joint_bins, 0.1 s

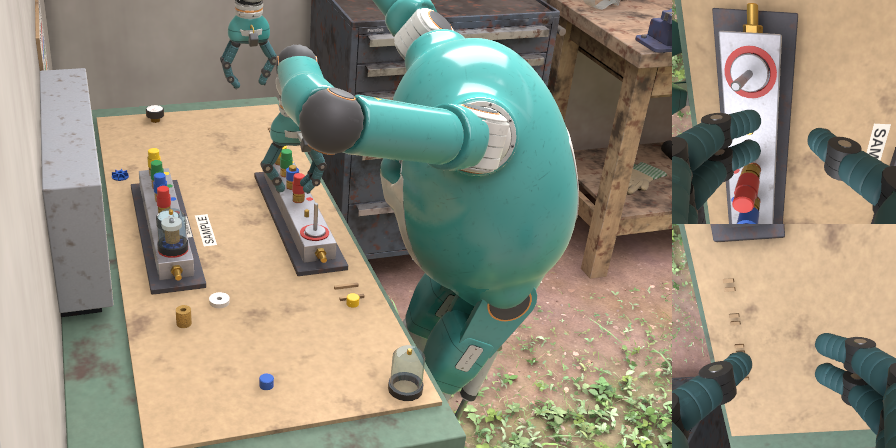R joints 136 88 -111 113 115 -82 35, 420 -299 202, 1 0 -100, 99 17 1, 43, tips 0 -31 145, 12 29 147, -12 29 147. L joints 116 61 -80 127 -72 82 100, 343 99 157, 0 0 -100, 98 18 0, 32, tips 0 25 145, 12 -24 146, -12 -24 146. Torso joints 457. Base. Camera 444 1580 973, -11 -85 -52, -99 10 5

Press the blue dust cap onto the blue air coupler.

129 128 128 128 128 127 128 87 128 128 128 128 128 128 128 128 128 123 145 126 132 126 128 114 64 128 128 128 128 128 128 128 128 128 128 128 128 128
